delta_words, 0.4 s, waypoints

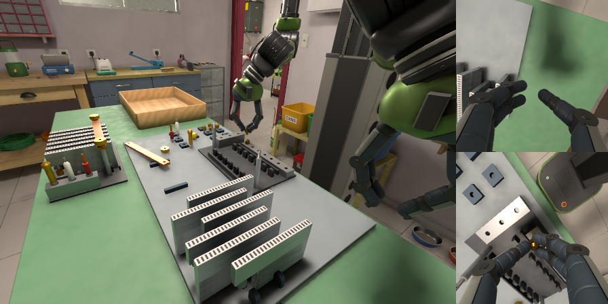R 64 252 642, 2 100 0, 100 -2 1, 4, tips 0 -10 145, 12 10 146, -12 11 146. L 205 169 202, 0 100 0, 66 0 -75, 16, tips 0 17 145, 12 -16 146, -12 -16 146. Base. Camera 348, 1 47 88, 100 -2 0

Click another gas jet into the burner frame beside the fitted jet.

R right 20 down 20 near 33 ccw 2 tipright 1 close 4t500507497i500494498m500494498 L right 0 open 1t500500500i500500500m500500500 B500500500
